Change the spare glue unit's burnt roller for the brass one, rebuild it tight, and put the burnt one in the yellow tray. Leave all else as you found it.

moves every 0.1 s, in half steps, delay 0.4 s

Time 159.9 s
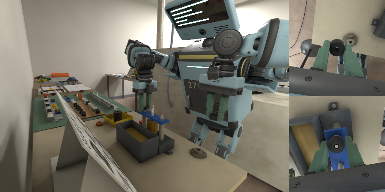C515 R505558416500600500581500559036e488485488 L560545356500600500442500581026e633496331

R499500502500394500500e495514504
R500500500500384500500
R498500499500384500500
R500504500500384500500e493520503
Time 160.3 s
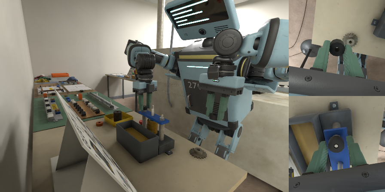C515 R505558416500600500556500583036e488487489 L560545356500600500442500581026e633496331

R498498499498382499500
R500498500500382500500e496512502
R500500500500382500500
R502502501500382500500e498510499
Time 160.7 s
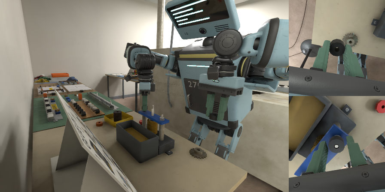C515 R505558416500600500473500596036e486490489 L560545356500600500442500581026e633495331

R500502500500384500500
R500498500499384502500
R500502500500382500500e497512500
R500500500500382500500
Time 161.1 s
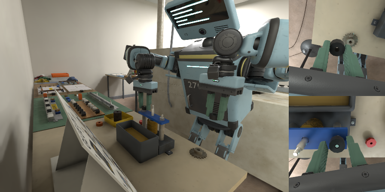C515 R505558416500600500414500550036e486493489 L560545356500600500442500581026e633496331

R500500500500384500500
R500500500500384500500e498508503
R500500500500382500500
R500500500500382500500e499506502
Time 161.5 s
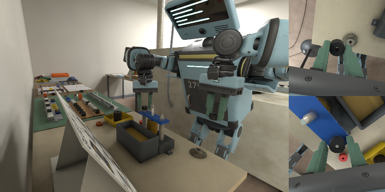C515 R505558416500600500406500466036e485496489 L560545356500600500442500581026e633496331

R500500500500384500500
R500500500498384499500e499506502
R500500500498382499500
R500500500499382502500
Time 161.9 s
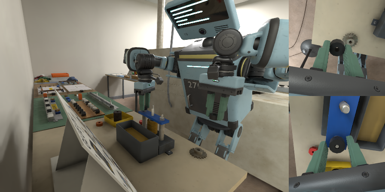C515 R505558416500600500465500406036e485498490 L560545356500600500442500581026e633496331

R500500500499384502500e500508497
R501500498500382500500
R500500500500408500480
R500500500500456500500
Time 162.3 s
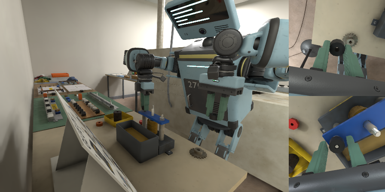C515 R505558416500600500550500413036e484500490 L560545356500600500442500581026e633495331

hold
hold
hold
hold
